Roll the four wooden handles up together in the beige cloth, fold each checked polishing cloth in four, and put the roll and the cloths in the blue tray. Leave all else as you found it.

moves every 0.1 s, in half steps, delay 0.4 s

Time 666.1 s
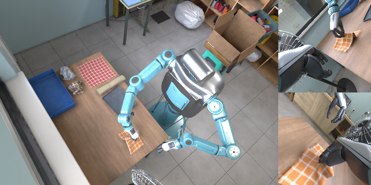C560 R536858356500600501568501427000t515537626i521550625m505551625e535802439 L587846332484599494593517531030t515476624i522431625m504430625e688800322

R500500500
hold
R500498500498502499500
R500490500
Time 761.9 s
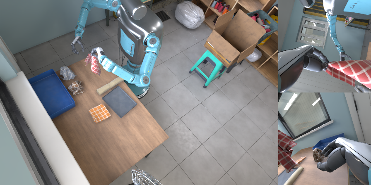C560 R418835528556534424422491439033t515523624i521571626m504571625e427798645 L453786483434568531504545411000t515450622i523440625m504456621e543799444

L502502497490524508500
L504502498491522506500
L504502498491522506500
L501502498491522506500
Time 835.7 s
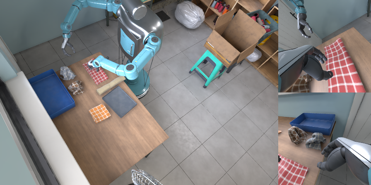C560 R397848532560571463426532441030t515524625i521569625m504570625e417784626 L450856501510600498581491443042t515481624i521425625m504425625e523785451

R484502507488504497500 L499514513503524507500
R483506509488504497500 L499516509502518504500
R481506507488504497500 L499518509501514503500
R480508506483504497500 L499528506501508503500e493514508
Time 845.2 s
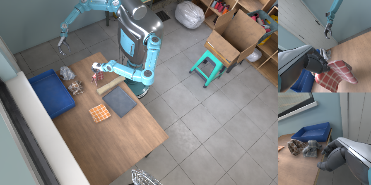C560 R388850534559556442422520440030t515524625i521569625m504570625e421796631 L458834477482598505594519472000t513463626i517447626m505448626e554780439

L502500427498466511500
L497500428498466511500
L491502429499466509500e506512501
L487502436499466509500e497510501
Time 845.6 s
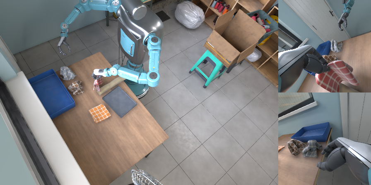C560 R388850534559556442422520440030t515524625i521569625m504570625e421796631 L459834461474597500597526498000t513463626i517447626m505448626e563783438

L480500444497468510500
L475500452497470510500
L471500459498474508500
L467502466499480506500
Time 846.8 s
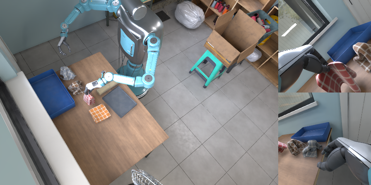C560 R388850534559556442422520440030t515524625i521569625m504570625e420796631 L444836430464591480579541545000t513463626i517447626m505448626e553794441

L470512477498490503500e465506512
L470512477498490503500
L470512477498492503500
L473510479498492503500
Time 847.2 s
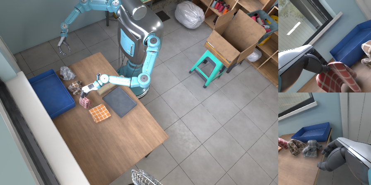C560 R388850534559556442422520440030t515524625i521569625m504570625e420796631 L437839424464590476575544550000t513463626i517447626m505448626e545796443

L485508486
hold
L500500500
hold
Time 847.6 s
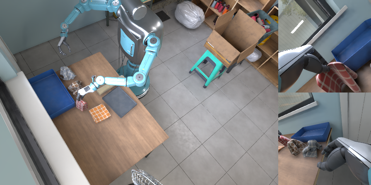C560 R388850534559556442422520440030t515524625i521569625m504570625e420796631 L430841419463589472571546554000t513463626i517447626m505448626e538799446

hold
hold
hold
hold
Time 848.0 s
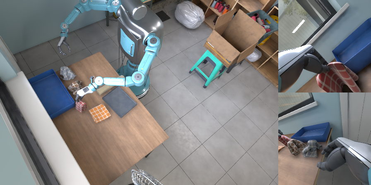C560 R388850534559556442422520440030t515524625i521569625m504570625e421796631 L430842418463589472570546554000t513463626i517447626m505448626e537799447

hold
hold
hold
hold
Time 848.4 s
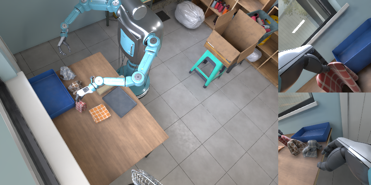C560 R388850534559556442422520440030t515524625i521569625m504570625e421796631 L430842418463589472570546554000t513463626i517447626m505448626e537799447

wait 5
L506502506498500503500
L513504510494500506500
L518506513492500509500
L519506514492500509500
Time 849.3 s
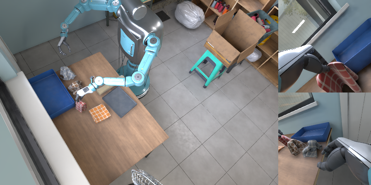C560 R388850534559556442422520440030t515524625i521569625m504570625e421796631 L430842418463589472570546554000t513463626i517447626m505448626e537799447

L521510515492500509500
L523510516491498511500
L524514519494500510500
L525514520496500507500e526512499
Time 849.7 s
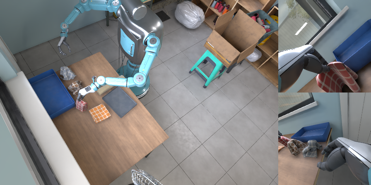C560 R388850534559556442422520440030t515524625i521569625m504570625e421796631 L433843421458585468567553552000t513463626i517447626m505448626e542803446

L526516518497500505500
L526520518498500503500
L525522517
L522520518
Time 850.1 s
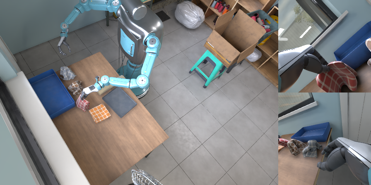C560 R388850534559556442422520440030t515524625i521569625m504570625e421796631 L438845424453580463563560549000t513463626i517447626m505448626e548807446

L518518516
L518520513
L516518512
L514518511501500498500
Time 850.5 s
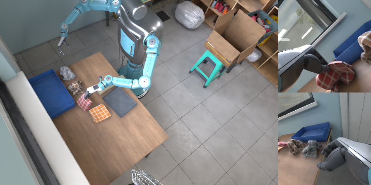C560 R388850534559556442422520440030t515524625i521569625m504570625e421796631 L443849428451579463562561549000t513463626i517447626m505448626e553810447

L511516509
L509514508
L507508504
hold
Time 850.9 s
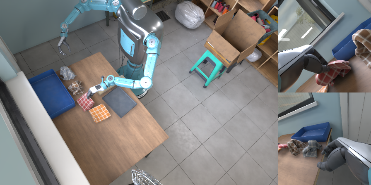C560 R388850534559556442422520440030t515524625i521569625m504570625e421796631 L447853431452579463563561549000t513463626i517447626m505448626e555812447

hold
hold
hold
hold
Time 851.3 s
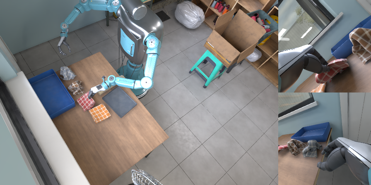C560 R388850534559556442422520440030t515524625i521569625m504570625e421796631 L448855432452580463563561549000t513463626i517447626m505448626e557813448

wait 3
L507500504
L514500508
L517500510
L519500511e513494494
L521502515501500498500
L526502516
L527504517
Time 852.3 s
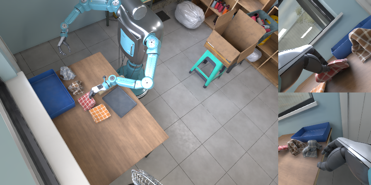C560 R388850534559556442422520440030t515524625i521569625m504570625e421796631 L450855433452580463563561549000t513463626i517447626m505448626e559813448

L526504516501500498500
L521506515
L519506514501500498500
L517506510
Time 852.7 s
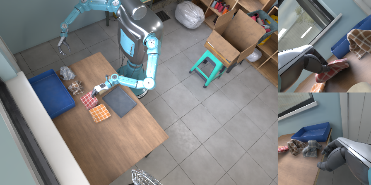C560 R388850534559556442422520440030t515524625i521569625m504570625e420796631 L456855437453580463563560549000t513463626i517447626m505448626e563813447

L514506508
L509506505
L503502502
hold
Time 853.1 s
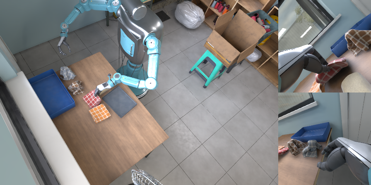C560 R388850534559556442422520440030t515524625i521569625m504570625e420796631 L460857440453581464564559549000t513463626i517447626m505448626e566813447

hold
hold
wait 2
L500502500501500498500
L498508499
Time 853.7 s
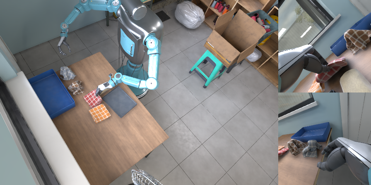C560 R388850534559556442422520440030t515524625i521569625m504570625e420796631 L461857440454581464564559550000t513463626i517447626m505448626e567813447

L496510500
L496512500
L497512501
L498510499501500498500
L497510498
L497512498
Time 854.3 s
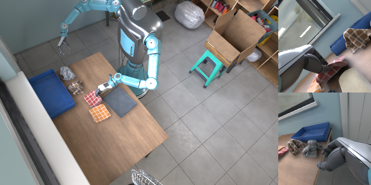C560 R388850534559556442422520440030t515524625i521569625m504570625e420796631 L461859440454581464564558550000t513463626i517447626m505448626e566814448

L497512501
L496510500501500498500
L496510500
L497510498e493498500
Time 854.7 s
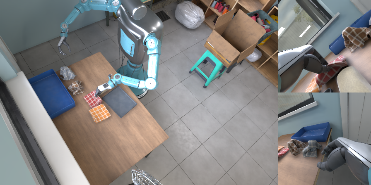C560 R388850534559556442422520440030t515524625i521569625m504570625e420796631 L460861440455582464565557550000t513463626i517447626m505448626e565815448

L497512498
L495510497503500499500
L496510500
L494508499
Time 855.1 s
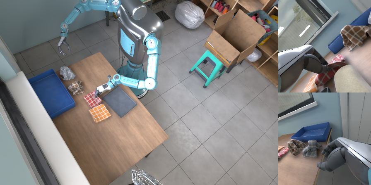C560 R388850534559556442422520440030t515524625i521569625m504570625e420796631 L459864440456582465565557550000t513463626i517447626m505448626e564816449

L494510499
L497508498
hold
hold
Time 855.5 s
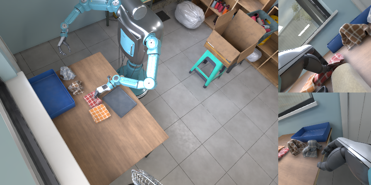C560 R388850534559556442422520440030t515524625i521569625m504570625e421796631 L458866439456583466566556551000t513463626i517447626m505448626e562816449

hold
L505500503
L509500508
L513500510
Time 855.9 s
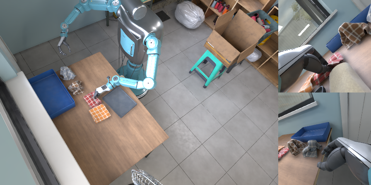C560 R388850534559556442422520440030t515524625i521569625m504570625e421796631 L458867439456583466565556551000t513463626i517447626m505448626e562817449

L512500507
L507500504
hold
hold
L500500500
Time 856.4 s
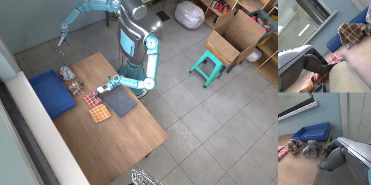C560 R388850534559556442422520440030t515524625i521569625m504570625e421796631 L460867441456583466565556551000t513463626i517447626m505448626e564817449

Lt505474490i503517493m500509495
Lt504485494i503509496m500502497
Lt503500498i504495499m500493498
Lt502508499i502488500m500488499
Lt501510500i503488500m500489500
Li502491500
Lt500503500i501498500m500498500
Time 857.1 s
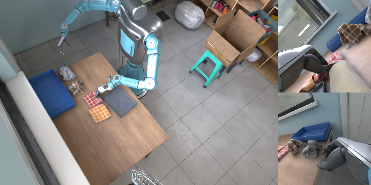C560 R388850534559556442422520440030t515524625i521569625m504570625e421796631 L460867441456583466566556551001t513462625i518447626m504446626e564817449

hold
Lm500501500
L500498500
hold
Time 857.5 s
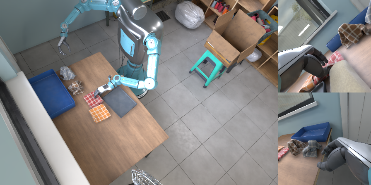C560 R388850534559556442422520440030t515524625i521569625m504570625e421796631 L460867441456583466565556551022t515471625i522435625m504435625e564817449

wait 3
L507494504498500499500
L514486511
L518482513
L517480515501500498500
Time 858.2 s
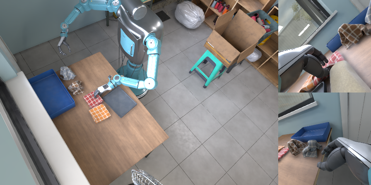C560 R388850534559556442422520440030t515524625i521569625m504570625e421796631 L460867441456583466565556551021t515471624i521436626m504436625e564817449

L517474515503500495500
L516468517506502494500e510476487
L513464517506500494500e506474487
L511464516507500492500
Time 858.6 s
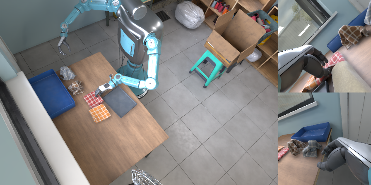C560 R388850534559556442422520440030t515524625i521569625m504570625e421796631 L463864443456583465566556551021t515471624i521436626m504436625e567815449

L505462515509500489500
L501464514507500488500
L498466515507500488500
L495470516508500491500
